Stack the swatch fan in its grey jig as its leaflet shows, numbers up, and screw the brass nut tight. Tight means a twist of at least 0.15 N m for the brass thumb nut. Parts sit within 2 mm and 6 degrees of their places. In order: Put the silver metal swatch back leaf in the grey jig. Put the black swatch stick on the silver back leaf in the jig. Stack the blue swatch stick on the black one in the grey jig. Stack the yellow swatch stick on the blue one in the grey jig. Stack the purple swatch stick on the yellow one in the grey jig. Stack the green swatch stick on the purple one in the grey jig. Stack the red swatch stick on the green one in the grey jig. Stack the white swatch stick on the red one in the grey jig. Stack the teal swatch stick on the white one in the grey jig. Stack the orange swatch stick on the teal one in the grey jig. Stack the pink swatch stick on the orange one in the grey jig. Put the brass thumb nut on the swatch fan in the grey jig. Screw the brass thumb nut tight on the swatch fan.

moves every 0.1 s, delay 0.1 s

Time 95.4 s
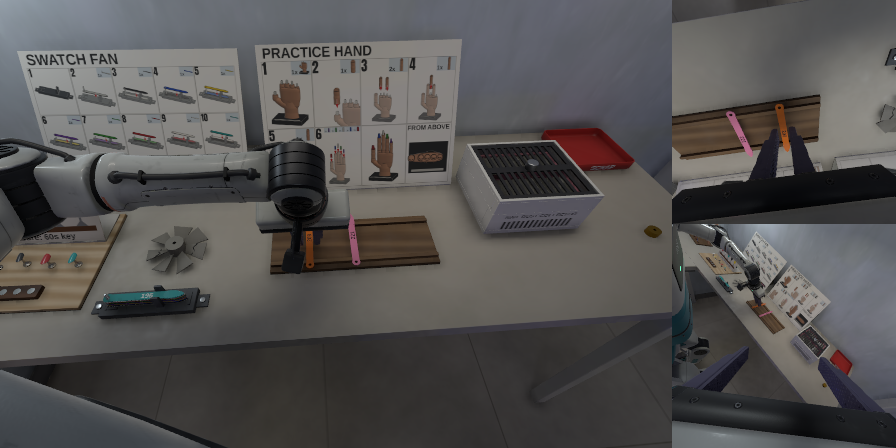C549 R602526261463564568570471566128e611525155 L487621348497591540400500493019e414560314 E517549

L501508500
L501508500
L500506500
L500504500
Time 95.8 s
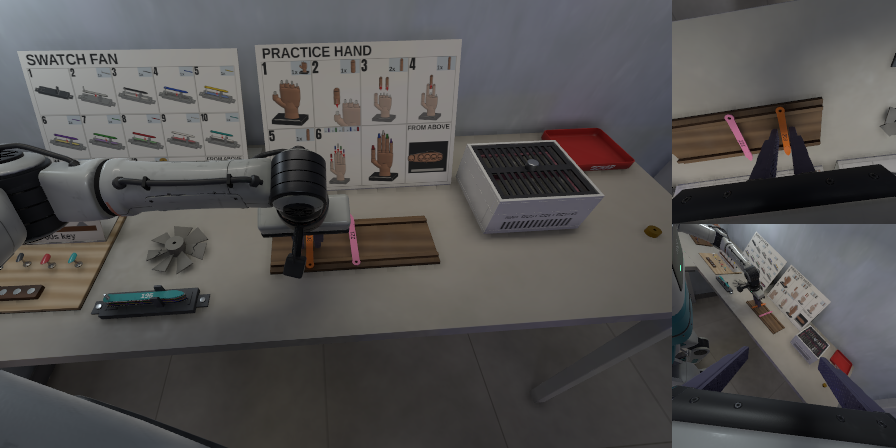C549 R602526261463564568570471566128e611525155 L487624347497592540400500493019e414561313 E517549

L500502500500500500490
hold
hold
hold
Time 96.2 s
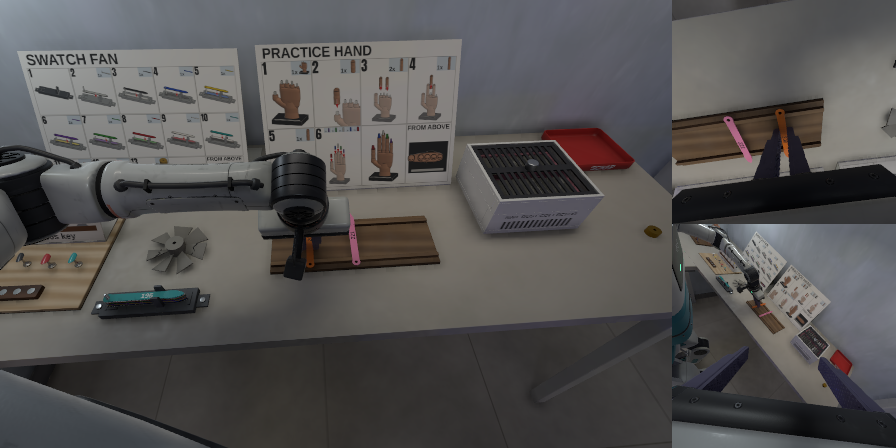C549 R602526261463564568570471566128e611525155 L487625347497592540400500493012e414561313 E517549

hold
L500496500e499494502
L499492500
L497489500500501500500
L494488499500504500500
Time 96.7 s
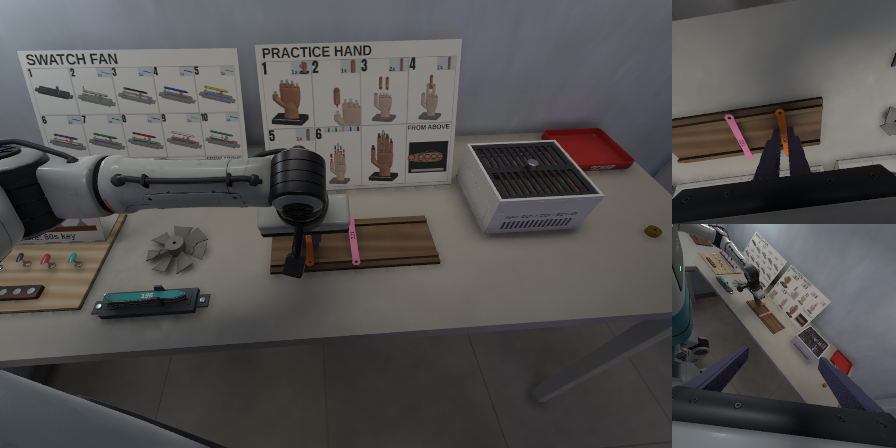C549 R602526261463564568570471566128e611525155 L487623348497591540400500493012e414559314 E517549

L486486498500509500500
L476484496500514500500
L465484493500521500500
L456486490500527500500
